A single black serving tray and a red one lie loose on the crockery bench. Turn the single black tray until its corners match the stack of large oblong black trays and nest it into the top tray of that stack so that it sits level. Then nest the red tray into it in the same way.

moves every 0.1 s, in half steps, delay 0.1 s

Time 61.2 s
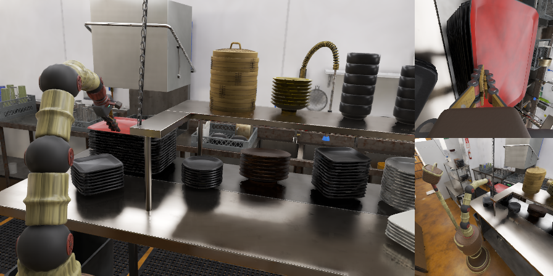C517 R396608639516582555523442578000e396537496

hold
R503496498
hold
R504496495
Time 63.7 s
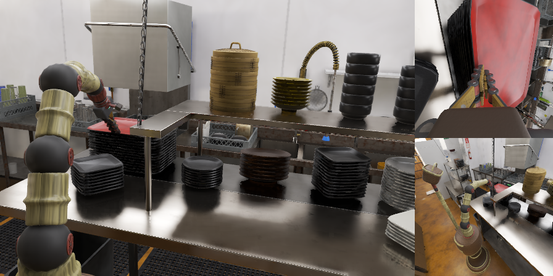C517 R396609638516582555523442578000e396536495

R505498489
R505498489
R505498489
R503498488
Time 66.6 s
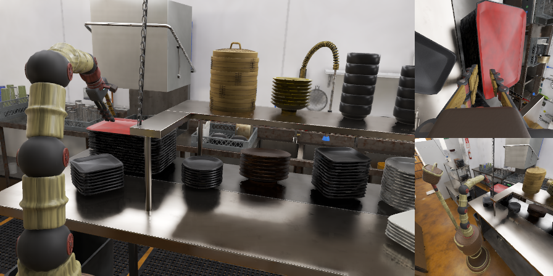C517 R396587619516582555523443579028e398527476

R462504550510500497500
R465502548510498497500
R467500544510498497500
R469500542510500497500
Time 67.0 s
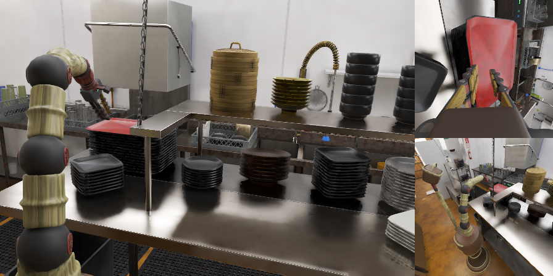C517 R388588630518578560522437575028e394530484

R467500544512500499500
R466504545510498497500
R466504545510498497500
R466504545510500497500
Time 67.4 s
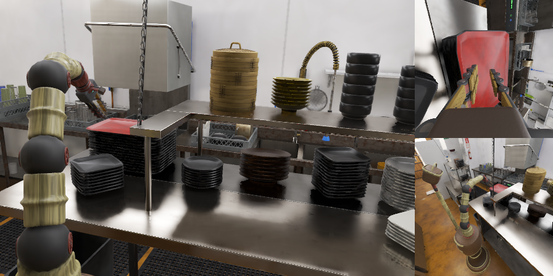C517 R381589640519573565520432570028e391534491

R467504544510500497500
R467506544510500497500
R467506544512500499500
R466508545512498499500
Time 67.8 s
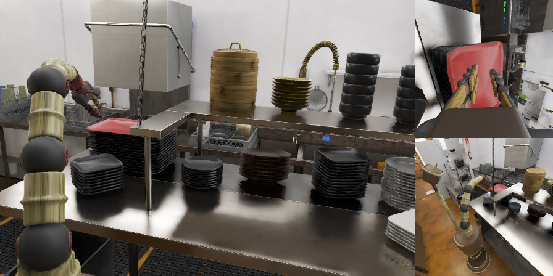C517 R373591650521568570519427566028e386540499

R467508544510498497500
R467508544510500497500
R464508546510500497500
R455514560513498498500
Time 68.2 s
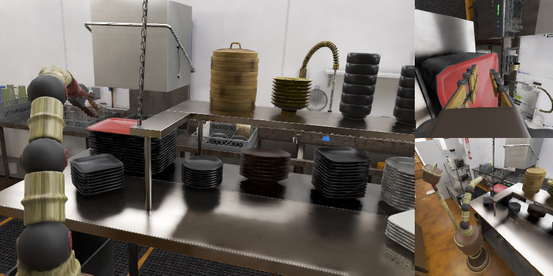C517 R364594662522562575517422560028e380549509

R450522574515498497500
R467538571510500497500
R492550558
R513548538
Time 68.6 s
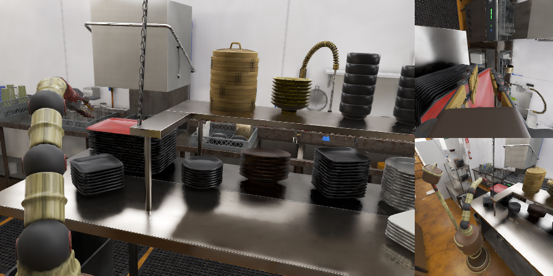C517 R356599675523557579515418555028e374561520

R520538520
R518524507
R512518499
R506510498
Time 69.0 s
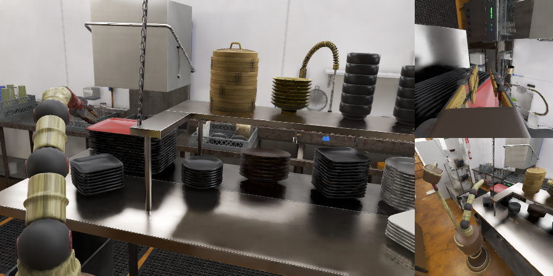C517 R358609682523556580515417554028e375568525

hold
hold
hold
hold
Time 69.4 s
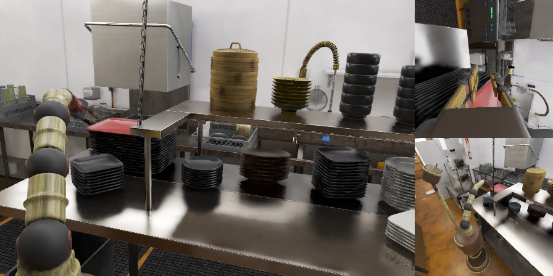C517 R358611683523556580515417554028e375569526

hold
hold
R504496495
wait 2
R505496494
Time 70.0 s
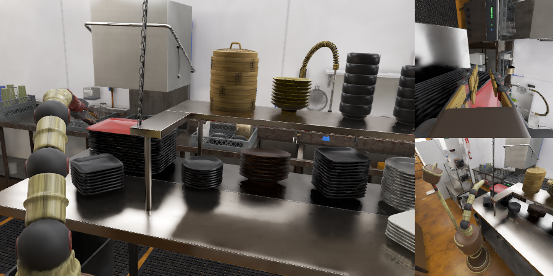C517 R359610682523556580515417554028e375568526

R507496492
R510494493
R510494493
R510496493
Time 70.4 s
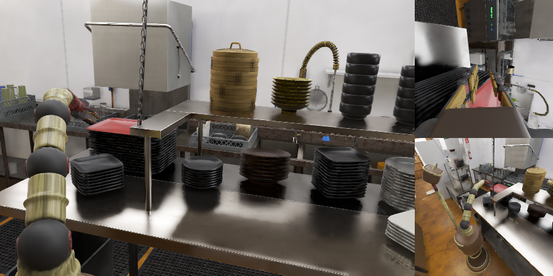C517 R360610682523556580515417554028e375568525

R508498494
R508498494
R510498493
R510496493
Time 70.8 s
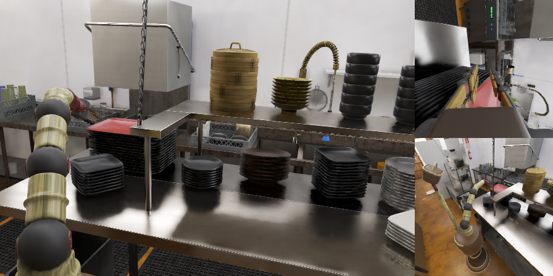C517 R361610682522556580515417554028e376567525

R510496493
hold
R505496494
hold
